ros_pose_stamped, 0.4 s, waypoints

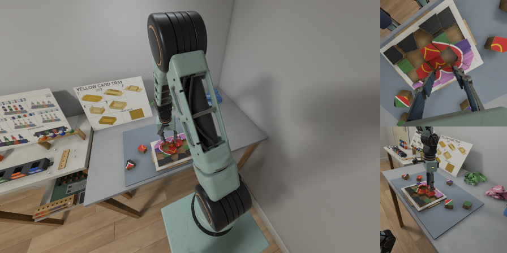R 463 34 60, 1 1 -100, 34 94 1, 57. Base. Camera -9 103 705, 60 -27 -75, -41 -91 0
pose: {position: {x: 0.4625, y: 0.0338, z: 0.0598}, orientation: {x: 0.174, y: 0.985, z: 0.006, w: 0.006}}
gripper: {position: 0.0569}
base: {forward: 0.0000, left: 0.0000, turn_left: 0.000}

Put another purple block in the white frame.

pose: {position: {x: 0.4773, y: 0.0329, z: 0.0748}, orientation: {x: 0.149, y: 0.989, z: 0.000, w: -0.002}}
gripper: {position: 0.0570}
base: {forward: -0.0003, left: -0.0002, turn_left: 0.000}
